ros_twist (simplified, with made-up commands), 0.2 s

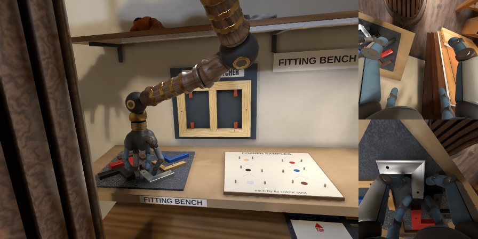R 465 34 31, -1 0 -100, -13 99 0, 61, tips 0 -40 179, 40 0 179, 0 41 179, -40 0 179. L 384 386 343, 0 0 -100, -95 32 0, 195, tips 0 110 179, 110 0 179, 0 -110 179, -110 0 179. Base. Camera -313 -398 465, 92 31 -25, 31 -95 -7

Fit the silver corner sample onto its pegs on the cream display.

right_twist: {linear: {x: 0.001, y: 0.001, z: -0.016}, angular: {x: 0.00, y: 0.00, z: 0.00}}
right_gripper: {position: 0.052}
right_thumb: {thumb_x: 0.000, thumb_y: 0.017, thumb_z: 0.000}
right_index: {index_x: -0.014, index_y: 0.000, index_z: 0.000}
right_middle: {middle_x: 0.000, middle_y: -0.014, middle_z: 0.000}
right_ring: {ring_x: 0.014, ring_y: 0.000, ring_z: 0.000}
left_twist: {linear: {x: 0.000, y: 0.000, z: 0.000}, angular: {x: 0.00, y: 0.00, z: 0.00}}
left_gripper: {position: 0.195}
left_thumb: {thumb_x: 0.000, thumb_y: 0.000, thumb_z: 0.000}
left_index: {index_x: 0.000, index_y: 0.000, index_z: 0.000}
left_middle: {middle_x: 0.000, middle_y: 0.000, middle_z: 0.000}
left_ring: {ring_x: 0.000, ring_y: 0.000, ring_z: 0.000}
cmd_vel: {linear: {x: 0.000, y: 0.000}, angular: {z: 0.00}}
